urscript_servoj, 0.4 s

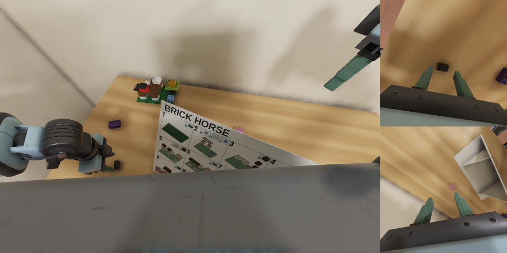R joints 152 68 -99 118 -68 104 16, 399 -336 351, 1 0 -100, -59 81 0, 51. L joints 117 67 -119 136 -112 70 -6, 330 283 54, 0 0 -100, 98 19 0, 51. Torso joints 401. Base. Head -3 60. Camera 182 -3 549, 50 -3 -87, -5 -100 0
servoj([2.6454, 1.1893, -1.7335, 2.0602, -1.1878, 1.8102, 0.2725]) # right
rq_move(138) # right
servoj([2.0425, 1.1691, -2.0848, 2.3731, -1.9609, 1.2164, -0.1037]) # left
rq_move(138) # left
set_torso([0.401])
set_base([0.000, 0.000, 0.0000])
set_head([-0.0520, 1.0521])

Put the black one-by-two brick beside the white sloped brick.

servoj([1.9838, 1.1444, -2.0986, 2.3402, -2.0216, 1.1783, -0.0851]) # left
